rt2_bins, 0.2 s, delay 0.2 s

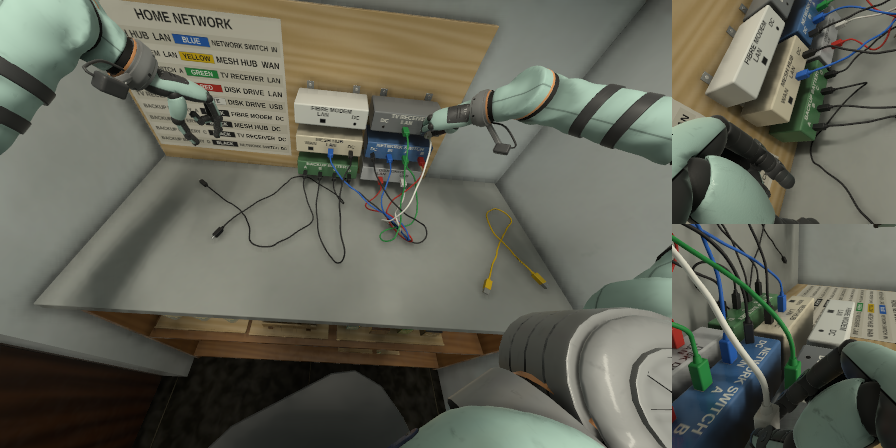R 546 -478 230, 64 -28 -72, 41 91 0, 3, tips 15 28 104, 14 50 105, 6 38 53. L 625 10 253, 0 0 -100, -37 93 0, 16, tips 13 -19 104, 13 -59 105, 5 -36 62. Base. Head -25 40. Camera 170 -35 497, 55 -32 -77, -41 -91 8

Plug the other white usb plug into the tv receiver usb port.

0 126 129 128 128 128 128 255 128 128 128 128 128 128 128 128 128 128 128 128 128 128 128 204 128 128 128 128 128 128 128 128 128 128 128 128 128 128
